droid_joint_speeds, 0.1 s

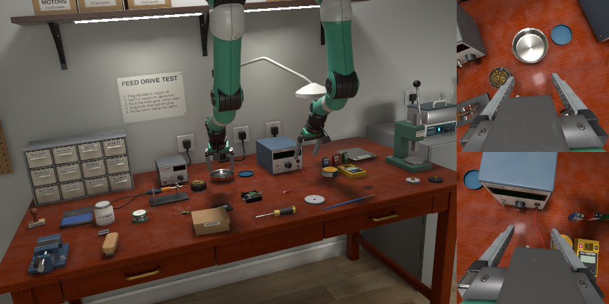R joints 28 -22 92 10 -43 -19, 224 -287 104, 46 -12 -88, -24 -97 0, 80. L joints -19 10 57 11 -39 -21, 370 42 91, 41 -27 -87, -54 -84 0, 80. Torso joints 556. Base. Camera -884 790 601, 81 -51 -29, -55 -83 -8

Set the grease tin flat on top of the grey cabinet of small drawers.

[-0.01, -0.01, 0.00, -0.01, 0.01, 0.02, 0.00, 0.01, -0.01, 0.02, 0.00, -0.01, -0.01, 0.00, 0.000, 0.123, -0.018, -0.58]
